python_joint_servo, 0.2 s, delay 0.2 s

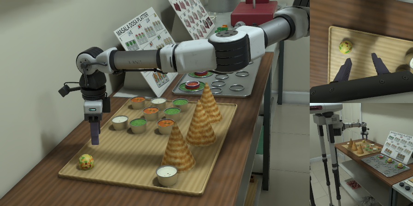R joints -63 87 92 65 95 81 -25, 815 335 77, 9 4 -99, 38 -92 0, 54. Torso joints 646. Base. Camera 267 1252 631, 33 -85 -41, -94 -32 -10
arm.servo_j([-1.104, 1.510, 1.613, 1.141, 1.655, 1.415, -0.437])
arm.gripper.move(0.054)
torso.move(0.646)
base.move(0.000, 0.000, 0.000)

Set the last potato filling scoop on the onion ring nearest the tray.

arm.servo_j([-1.037, 1.491, 1.606, 0.882, 1.643, 1.380, -0.245])
